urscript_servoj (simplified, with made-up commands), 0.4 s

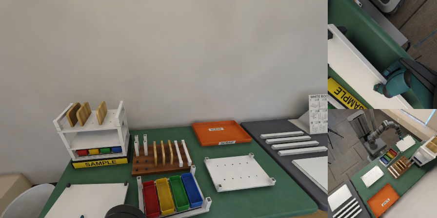R joints -70 53 20 84 -74 71 -49, 289 439 793, 100 -8 -5, -5 0 -100, 6, tips 13 29 104, 16 48 104, 3 48 104. Torso joints 444. Base. Camera 29 150 1439, 85 -10 -52, -12 -99 0
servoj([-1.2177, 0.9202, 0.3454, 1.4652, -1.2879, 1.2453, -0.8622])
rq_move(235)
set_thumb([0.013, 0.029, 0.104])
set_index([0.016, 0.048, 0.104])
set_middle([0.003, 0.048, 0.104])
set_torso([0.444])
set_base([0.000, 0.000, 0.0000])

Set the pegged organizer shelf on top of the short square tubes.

servoj([-1.3534, 0.9557, 0.2339, 1.4477, -1.4220, 1.4160, -0.7599])
rq_move(255)
set_thumb([0.015, 0.054, 0.093])
set_index([0.017, 0.036, 0.100])
set_middle([0.004, 0.042, 0.100])
set_base([0.000, 0.000, -0.0001])
